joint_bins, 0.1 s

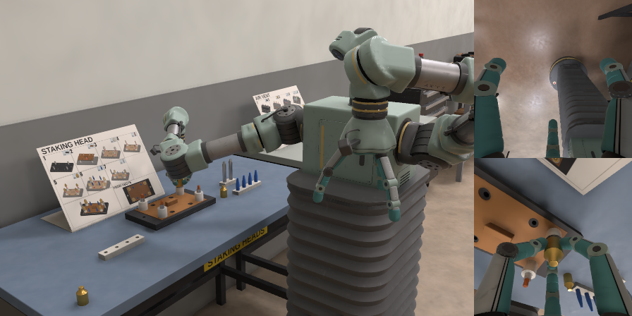R joints 63 44 94 98 56 138 165, 77 -689 79, 0 0 -100, -100 -6 0, 21, tips 0 -18 145, 16 10 145, -16 8 146. L joints 128 38 -105 88 -105 125 -54, 486 229 366, 0 0 -100, 52 -86 0, 142, tips 0 82 147, 71 -41 147, -71 -41 147. Torso joints 391. Base. Camera 1261 570 698, -74 -61 -30, -63 78 -2

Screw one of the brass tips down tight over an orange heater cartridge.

128 128 128 127 128 127 127 10 128 125 130 131 129 130 125 130 131 128 128 128 128 128 128 128 255 128 128 128 128 128 128 128 128 128 128 128 128 128
